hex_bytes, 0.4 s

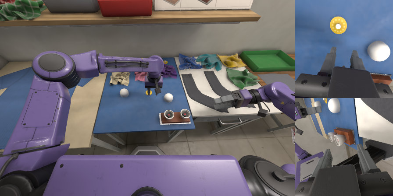R 364 450 249, -87 50 0, 50 87 0, 60. L 34 497 358, 0 100 -1, 100 0 0, 36. Base. Head 0 57. Camera 566, 0 84 54, 100 0 0

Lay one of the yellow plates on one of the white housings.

8008008008008008005BD9C972D8E98008008009E0800800800800800
